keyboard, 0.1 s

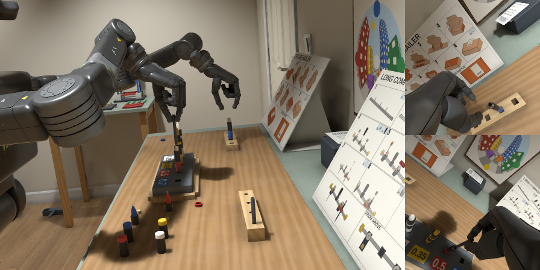R -89 188 968, 2 100 1, 100 -2 1, 0, tips 15 38 125, 16 56 126, 6 44 66, -10 42 59, -21 41 54. L 59 232 1290, 0 100 0, -100 0 0, 13, tips 15 -27 124, 15 -67 125, 7 -43 74, -10 -40 66, -21 -39 59. Base. Camera 371, -2 24 97, 100 10 0

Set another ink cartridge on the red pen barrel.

R> f2 L> x1
